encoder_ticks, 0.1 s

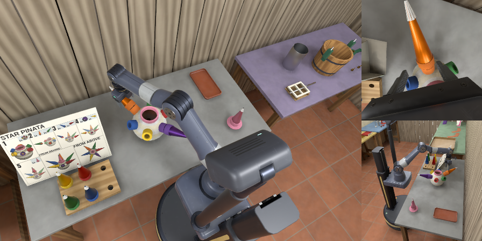R joints -25 57 41 -6 84 -2, 620 240 206, 0 -12 -99, 47 -88 11, 76. Torso joints 491. Base. Camera -103 433 1275, 41 -32 -86, -45 -89 12
1758,2702,2514,1976,3008,2027,76,491,0,0,2048

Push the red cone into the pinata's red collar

1749,2644,2582,2081,2968,1891,76,491,0,0,2048
